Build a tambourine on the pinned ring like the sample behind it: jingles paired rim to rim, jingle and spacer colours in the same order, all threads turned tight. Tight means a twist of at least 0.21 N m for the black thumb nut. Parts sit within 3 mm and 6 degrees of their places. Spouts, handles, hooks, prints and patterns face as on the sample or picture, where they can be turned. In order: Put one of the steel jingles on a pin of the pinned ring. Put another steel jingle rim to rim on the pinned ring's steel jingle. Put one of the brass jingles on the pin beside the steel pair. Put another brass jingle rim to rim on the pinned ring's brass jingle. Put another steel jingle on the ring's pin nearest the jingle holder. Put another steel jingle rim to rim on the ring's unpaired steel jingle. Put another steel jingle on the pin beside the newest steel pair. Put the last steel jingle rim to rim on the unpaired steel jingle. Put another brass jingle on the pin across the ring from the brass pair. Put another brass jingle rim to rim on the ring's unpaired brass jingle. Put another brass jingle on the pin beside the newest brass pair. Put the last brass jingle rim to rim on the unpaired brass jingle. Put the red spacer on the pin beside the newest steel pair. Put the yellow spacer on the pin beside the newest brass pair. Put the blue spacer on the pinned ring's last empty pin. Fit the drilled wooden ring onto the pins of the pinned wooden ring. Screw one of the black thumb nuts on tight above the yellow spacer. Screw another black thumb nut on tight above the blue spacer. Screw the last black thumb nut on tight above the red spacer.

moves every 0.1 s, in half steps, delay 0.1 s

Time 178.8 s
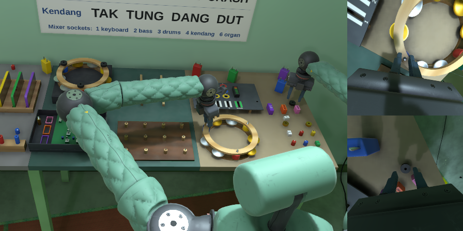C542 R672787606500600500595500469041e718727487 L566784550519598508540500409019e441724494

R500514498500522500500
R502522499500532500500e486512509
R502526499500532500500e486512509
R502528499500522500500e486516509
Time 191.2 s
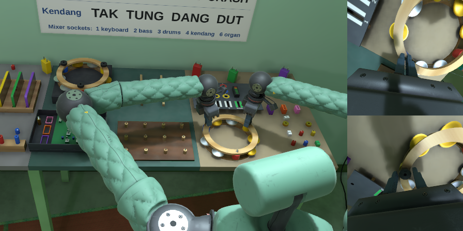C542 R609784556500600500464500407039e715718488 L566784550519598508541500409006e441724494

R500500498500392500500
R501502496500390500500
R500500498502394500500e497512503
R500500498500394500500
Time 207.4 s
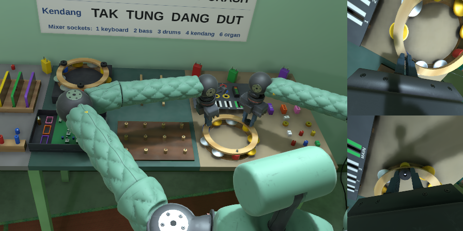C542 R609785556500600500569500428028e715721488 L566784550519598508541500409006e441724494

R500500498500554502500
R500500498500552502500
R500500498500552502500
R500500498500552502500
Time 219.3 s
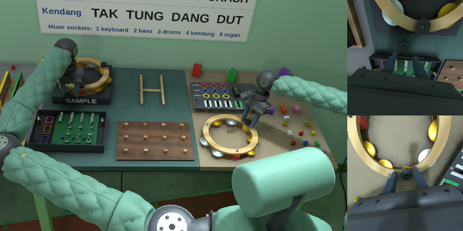C542 R608784555483598487438500579042e718716486 L421773566501600500600499490042e399728441

L502558499
L503540497
L502518499
L502508499
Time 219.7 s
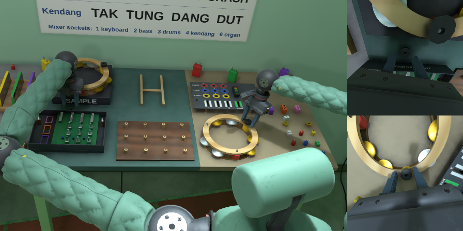C542 R608784555483598487438500579042e718716486 L420786566500600500600500491042e398730441

hold
hold
L502500499
hold
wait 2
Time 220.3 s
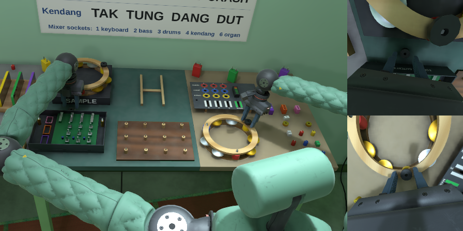C542 R608784555483598487438500579042e718716486 L420787567500600500600500491042e399730441

L503498497
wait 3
L500506498500496500500
L500516498500492500500
L499526498500490500500
L499530498502490500500
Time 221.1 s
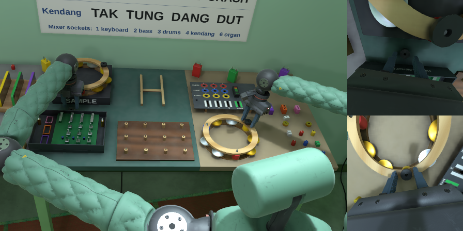C542 R608784555483598487438500579042e718716486 L420789566500600500600500493042e398731441

L499526498
L500518498
L502508499
hold
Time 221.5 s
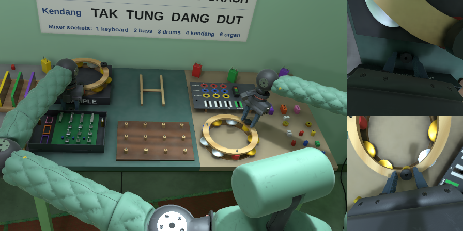C542 R608784555483598487438500579042e718716486 L420794566500600501600500498042e398732441

hold
L500498498500500500480
hold
hold
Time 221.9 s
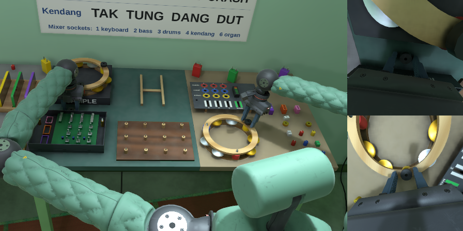C542 R608784555483598487438500579042e718716486 L420794566500600501600500498033e398732441

hold
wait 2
L502484499500500500490
L502464499
L503432497
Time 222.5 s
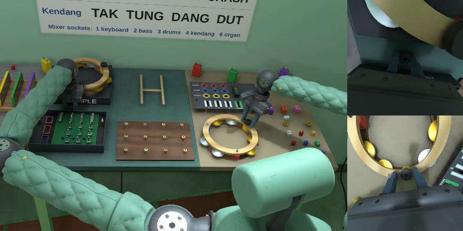C542 R608784555484598487438500579042e718716486 L420792567500600500600500498029e398732441

L501410496e507474514
L503396497
L509398498
L524420495500498500500
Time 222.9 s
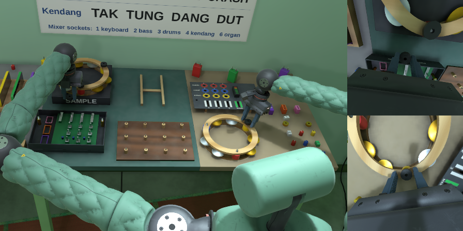C542 R608784555483598487438500579042e718716486 L420774566500600501600500498029e398728441

L543442493500496500500
L572466490500494500500
L595486487500494500500
L608498486500492500500e514488528
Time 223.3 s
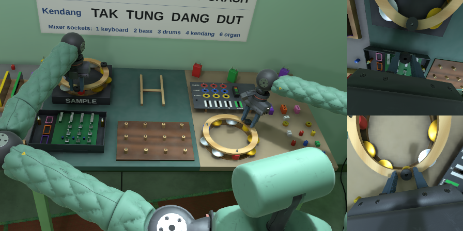C542 R608784555483598487438500579042e718716486 L431763565500600501600500501029e399726442

L612500485498492500500
L614498485498492500500
L612500485500492500500
L610500484500492498500e522492540
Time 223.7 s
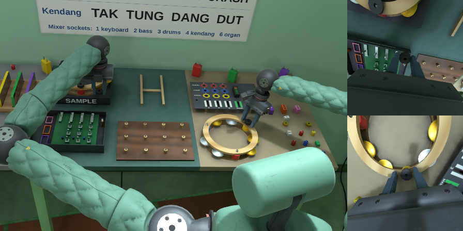C542 R608784555483598487438500579042e718716486 L454763563499600500600501507029e402724447

L612500485500492498500e525484543
L612500485500492500500
L612500485500492500500
L612500485500490500500
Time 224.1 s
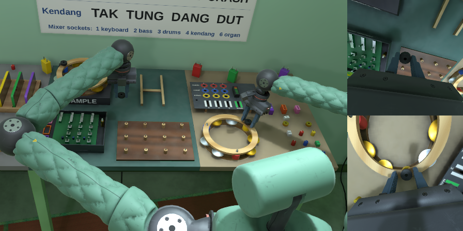C542 R608784555483598487438500579042e718716486 L477763560499600500599501513029e406721454

L614500485500490498500e540484558
L610500484500492498500
L612498485500492500500
L612500485500492500500
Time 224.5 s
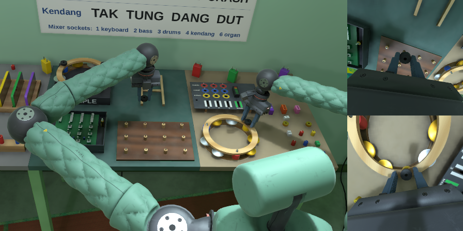C542 R608784555483598487438500579042e717716486 L500763557500600501598500519029e412719464

L612498485500492500500e553486564
L612500485500492498500e557480563
L610500486500492498500
L612500485500492500500
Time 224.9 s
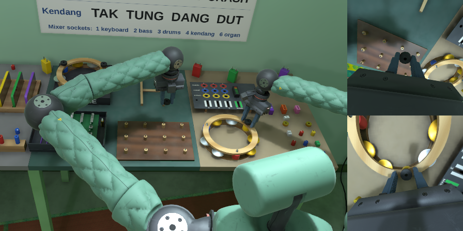C542 R608784555484598487438500579042e717716486 L523763554500600501597500525029e422716475

L612500485500492500500
L613500483500492500500e573486564
L610500484500492500500e574484560
L604500487500492498500e575486556
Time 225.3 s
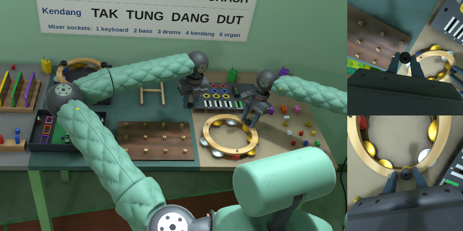C542 R608784555483598487438500579042e717716486 L546763551499600500595500531029e435713488

L593508489500492498500e570496551
L566522491e549504536
L541536491500498500500
L518538494
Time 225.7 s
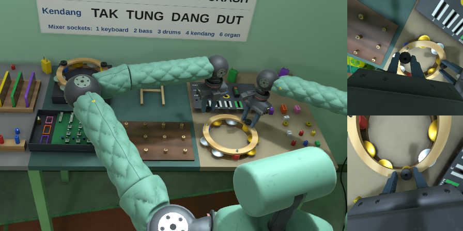C542 R609784555483598487438500579042e717716486 L563766550500600500594500535029e447711497

L505528497
L500516498
L500508498
L500504498
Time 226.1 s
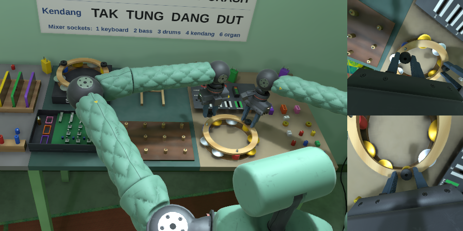C542 R608784555483598487438500579042e717716486 L565771549500600500594500535029e449713498

hold
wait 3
L499502498
hold
hold
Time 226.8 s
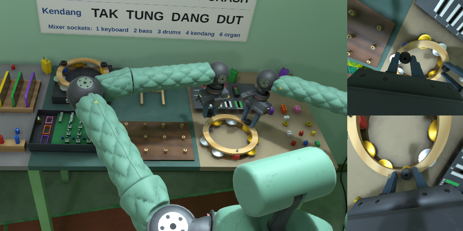C542 R609784555483598487438500579042e717716486 L565772549500600500594500535029e449713498

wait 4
L502512499
L502524499
L500536498
L500538500
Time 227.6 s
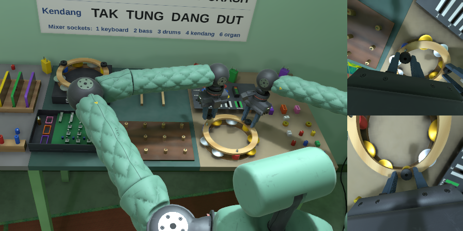C542 R609784555483598487438500579042e717716486 L565775549500600500594500535029e449715499

L500530500
L500520498
L501510496
L500506498
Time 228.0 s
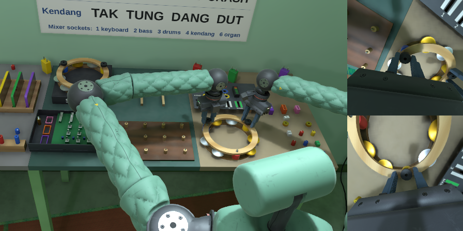C542 R609784555483598487438500579042e717716486 L565780550500600500594500535029e449718499

hold
hold
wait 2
L502504499
L502506499
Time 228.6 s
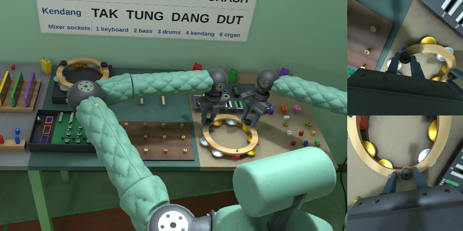C542 R609784555483598487438500579042e717716486 L565781550500600500594500535029e449718499

L500508498
L500508498e503500503
L501510496
L501508496
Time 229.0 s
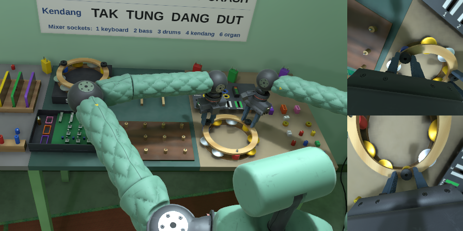C542 R609784555483598487438500579042e717716486 L565783550500600500594500535029e449718499

L500508498
hold
hold
L500504498500544500500
L500504498500588500500e505512505
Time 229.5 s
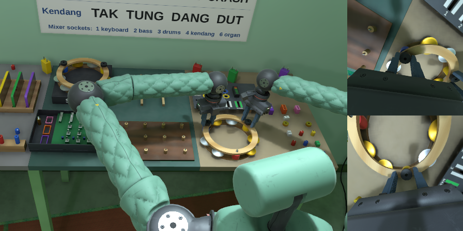C542 R609784555483598487438500579042e717716486 L565783550500600500594500535029e449719499

L500504498500608500500
L500504498500610500500e505514505
L500504498500610500500
L500504498500612500500e507512506
